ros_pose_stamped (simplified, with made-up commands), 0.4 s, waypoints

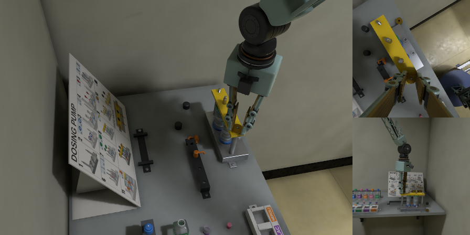R 311 -634 168, 0 0 -100, -78 62 0, 27. Base. Camera 658 -42 885, -18 -66 -73, -98 22 4
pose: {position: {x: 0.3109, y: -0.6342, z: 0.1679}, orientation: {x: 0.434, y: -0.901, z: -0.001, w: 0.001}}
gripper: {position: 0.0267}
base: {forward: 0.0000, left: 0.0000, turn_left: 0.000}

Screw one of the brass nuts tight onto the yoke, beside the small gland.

pose: {position: {x: 0.3111, y: -0.6351, z: 0.1689}, orientation: {x: 0.123, y: -0.992, z: -0.002, w: 0.000}}
gripper: {position: 0.0179}
base: {forward: -0.0001, left: 0.0000, turn_left: 0.000}
